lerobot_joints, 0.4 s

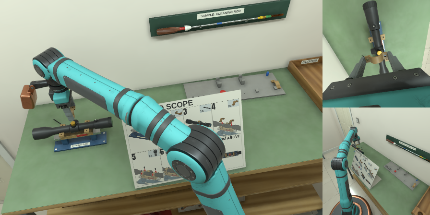R joints -46 19 68 0 93 -45, 612 564 1033, 0 0 -100, -100 -1 0, 62. Base. Camera -147 281 1757, 70 -6 -72, -15 -99 -7
{"j1.pos": -45.7, "j2.pos": 19.3, "j3.pos": 67.7, "j4.pos": -0.2, "j5.pos": 92.5, "j6.pos": -44.9, "grip.pos": 56, "forward.pos": 0.0, "left.pos": 0.0, "turn_left.pos": 0.0}

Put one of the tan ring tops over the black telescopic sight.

{"j1.pos": -49.3, "j2.pos": 23.5, "j3.pos": 63.6, "j4.pos": 0.1, "j5.pos": 92.1, "j6.pos": -40.9, "grip.pos": 53, "forward.pos": 0.0, "left.pos": 0.0, "turn_left.pos": 0.0}
